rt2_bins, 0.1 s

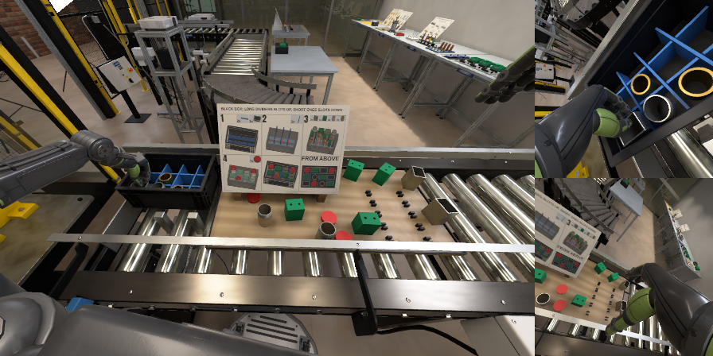R 404 -292 437, 0 0 -100, 100 0 0, 96, tips 15 -12 123, 21 106 124, 4 106 125, -13 107 122, -28 104 102. L 451 548 66, -23 14 -96, -97 -10 21, 0, tips 16 -39 124, 24 -54 125, 5 -52 125, -10 -43 56, -22 -42 51. Base. Head 10 47. Camera 101 15 559, 67 12 -73, 17 -98 0

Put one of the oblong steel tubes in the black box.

0 128 128 128 128 128 128 0 128 128 128 128 128 128 128 128 128 128 128 128 128 128 128 128 128 128 128 128 128 250 128 130 128 129 126 128 127 126 128 128 128 128 128 128 128 128 128 128 128 128
